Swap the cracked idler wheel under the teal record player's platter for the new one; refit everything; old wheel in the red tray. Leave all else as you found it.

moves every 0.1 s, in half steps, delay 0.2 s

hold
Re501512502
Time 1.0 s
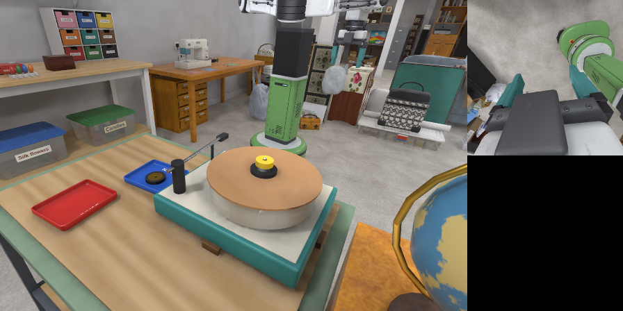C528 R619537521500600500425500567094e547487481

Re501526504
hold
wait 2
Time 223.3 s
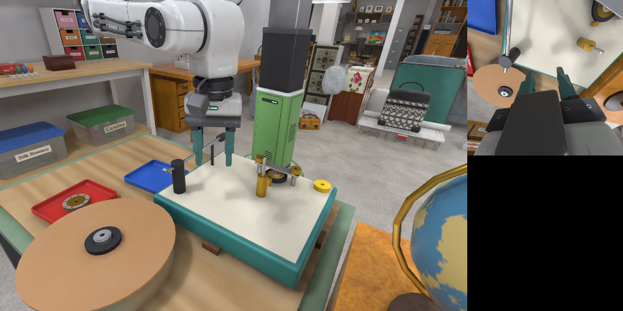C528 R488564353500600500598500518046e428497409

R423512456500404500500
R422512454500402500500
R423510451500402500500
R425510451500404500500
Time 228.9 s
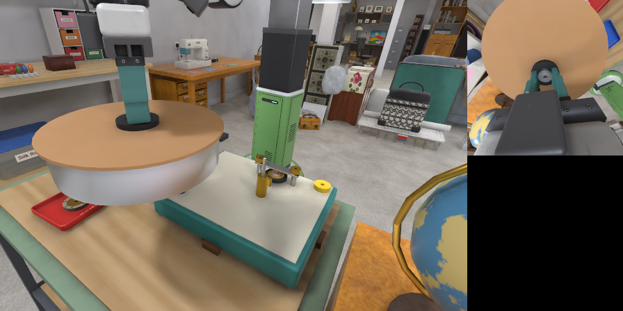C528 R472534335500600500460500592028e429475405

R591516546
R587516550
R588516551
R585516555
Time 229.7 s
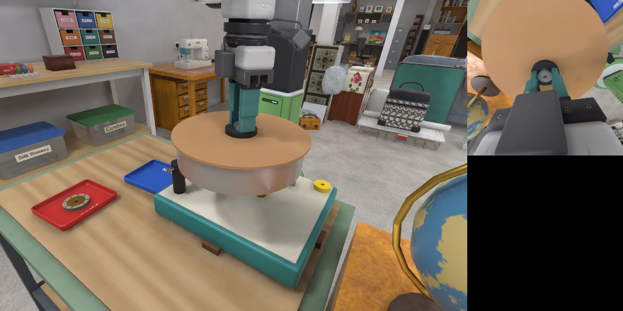C528 R511545356500600500460500592028e439480398

R541548531
R518544515
R506530506
R501518502
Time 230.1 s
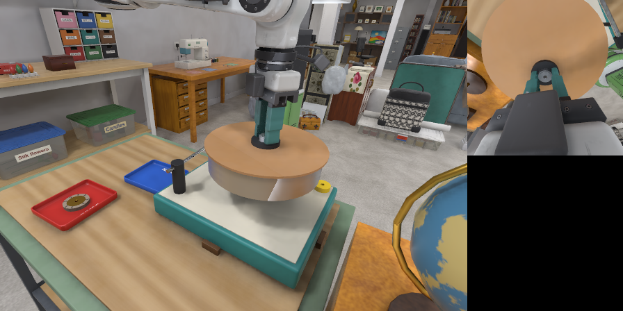C528 R519556362500600500460500592028e444487395

R500514500
R500510500
R500508500
hold
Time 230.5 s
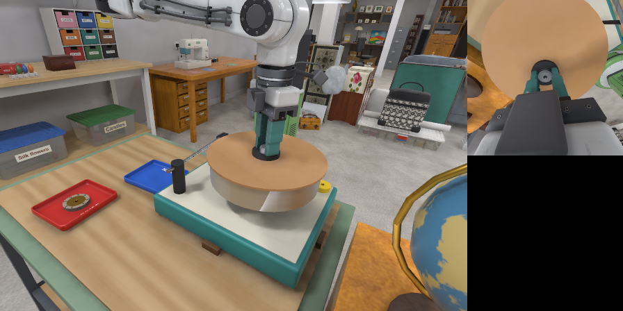C528 R519560362500600500460500591028e444489395

R500494500
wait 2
R500502500
R501512502
R501522502
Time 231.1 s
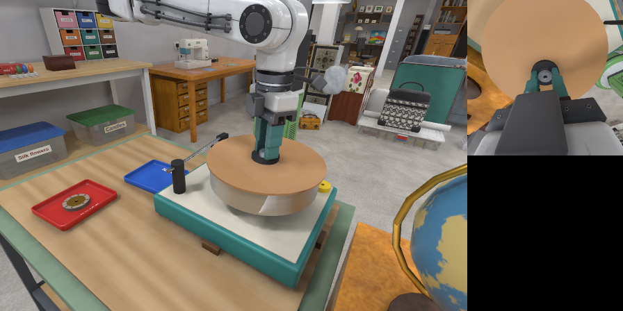C528 R519562362500600500460500592028e444491395

R500526500
R500522500
R500512500
R501502502
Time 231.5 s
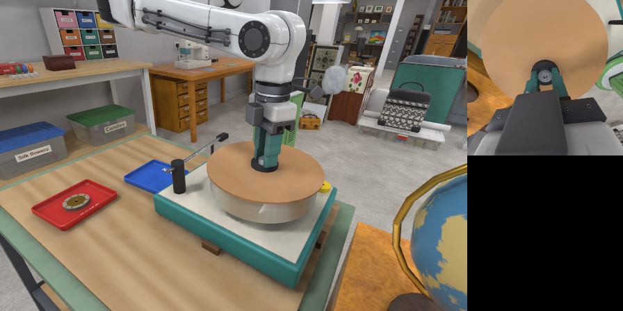C528 R519568362500600500460500592028e445494396

hold
hold
R500492500
hold
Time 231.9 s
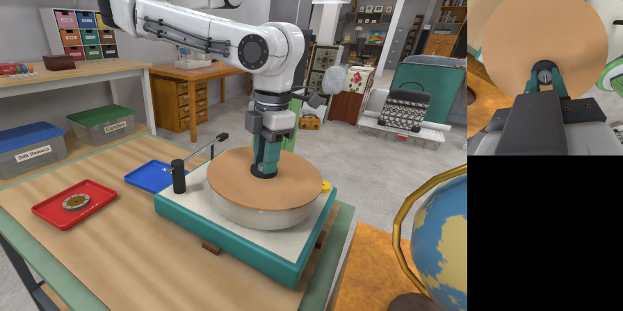C528 R519569362500600500460500592028e445495396

R500498500500500500518
hold
hold
hold
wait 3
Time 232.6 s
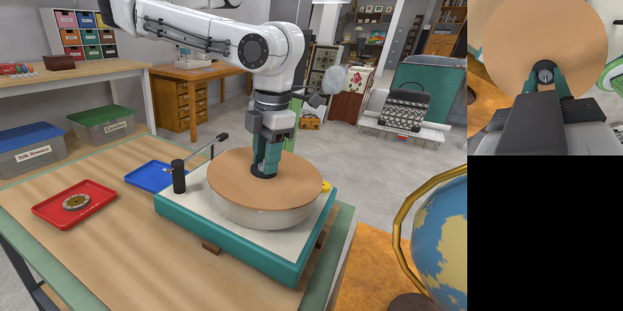C528 R519569362500600500460500591046e445495396

hold
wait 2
R500486500
R500470500
R500452500
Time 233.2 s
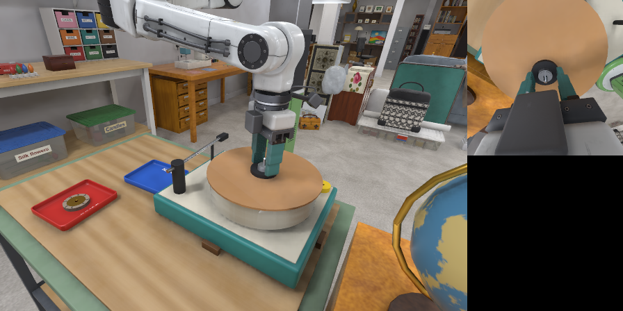C528 R519568362500600500460500591046e445494396

R504444501500500500508
R524446496
R551456494
R580478493
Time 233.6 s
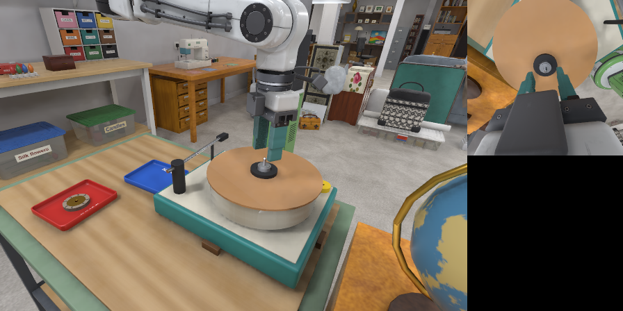C528 R520558362500600500460500591046e446488394

R602498498
R610508515
R603514532e587520476
R584534540
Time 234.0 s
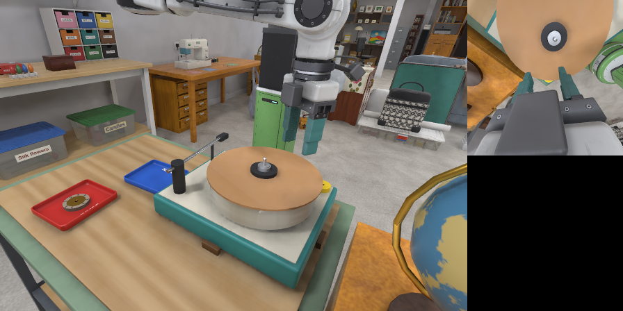C528 R540556361500600501460500591054e462488387

R565560540
R541582529
R522588516
R506572506
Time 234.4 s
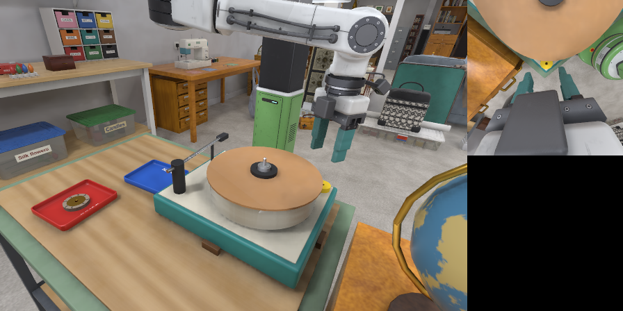C528 R554567369500600500460500592054e475495385

R501546502
R500522500
R500510500
hold
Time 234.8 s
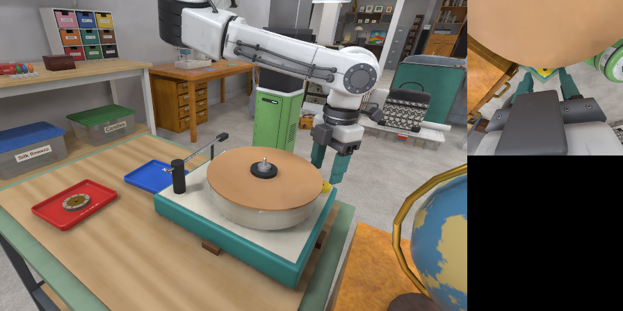C528 R555579370500600500460500592054e477501386

hold
hold
R500506500
R500514500
R500524500
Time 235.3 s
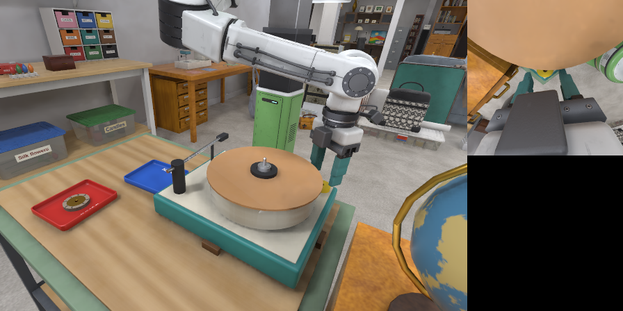C528 R555580370500600500460500592054e477502386

R500530500
R501528502
R501518502
R500508500
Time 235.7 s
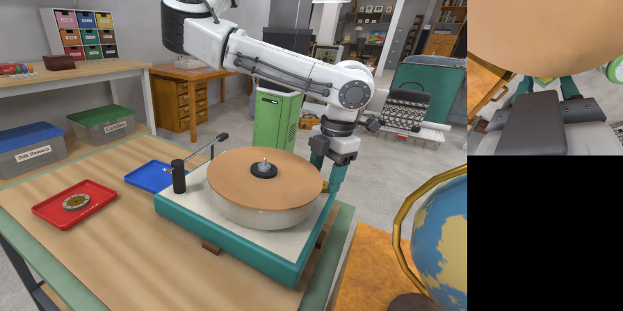C528 R555586370500600500460500591054e478505387

hold
R500500500
R501500502500500500460
R501500502500500500460
R500500500500500500460
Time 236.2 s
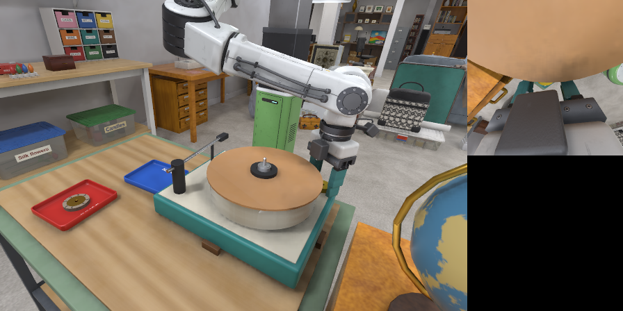C528 R555587370500600500460500591054e478505387

R500498500500500500460
R500498500500500500460
R500498500500500500490
R500500500500500500490
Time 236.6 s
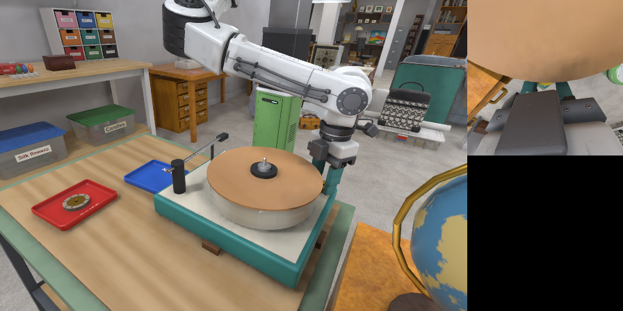C528 R555587370500600500460500591037e478505387

R500500500500500500490
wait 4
R500484500
R500464500
R498434501
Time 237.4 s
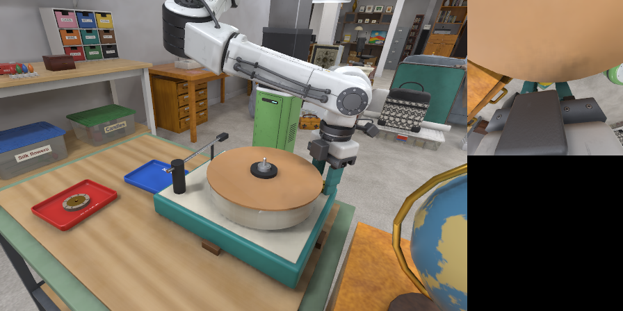C528 R555586370500600500460500591037e478505387

R494410502
R488394502
R478390505e471446495
R461404508
